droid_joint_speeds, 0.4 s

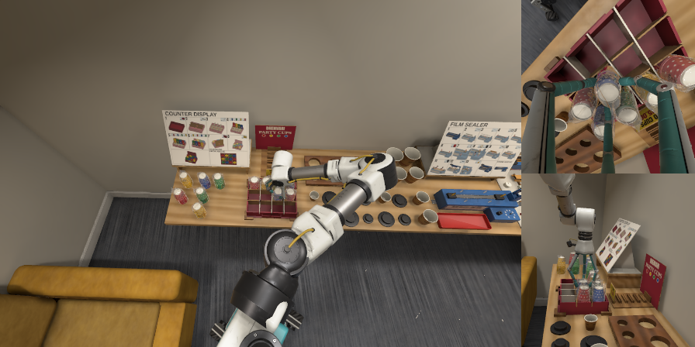R joints 89 113 -127 124 66 -59 58, 211 -578 89, 1 -1 -100, 76 -65 1, 44, tips 0 -28 198, 24 14 199, -25 15 199. Torso joints 509. Base. Head -59 60. Camera 6 -71 1212, 26 -43 -86, -86 -52 0

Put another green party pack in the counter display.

[0.00, 0.00, 0.00, 0.00, 0.00, 0.00, 0.00, 0.66, 0.000, -0.021, 0.003, 0.017, 0.009, 0.000, -0.016, 0.010, 0.000, 0.000, 0.000, 0.000, 0.000, 0.00, 0.00]
